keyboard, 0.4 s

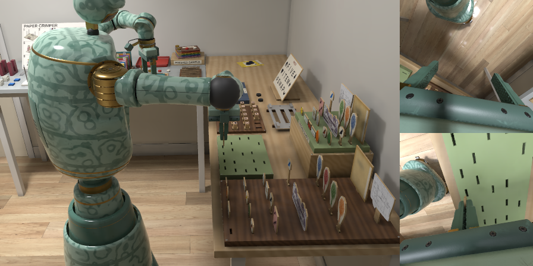R 72 673 1242, 0 100 -1, 100 0 0, 3. L -226 528 1540, 0 100 0, -42 0 91, 110. Base. Camera 748, -1 47 88, 100 2 0

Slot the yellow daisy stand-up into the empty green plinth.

R> f12 w91 x3
